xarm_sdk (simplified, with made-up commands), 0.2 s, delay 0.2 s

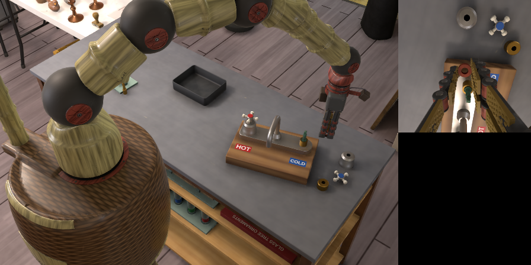R 642 -409 140, -1 1 -100, -94 -34 0, 22. Base. Camera -399 -636 1178, 57 40 -72, 54 -84 -4
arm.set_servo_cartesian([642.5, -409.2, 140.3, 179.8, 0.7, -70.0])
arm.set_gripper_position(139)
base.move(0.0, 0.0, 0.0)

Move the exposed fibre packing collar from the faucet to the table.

arm.set_servo_cartesian([655.7, -437.7, 42.4, 180.2, -0.2, -89.4])
arm.set_gripper_position(102)
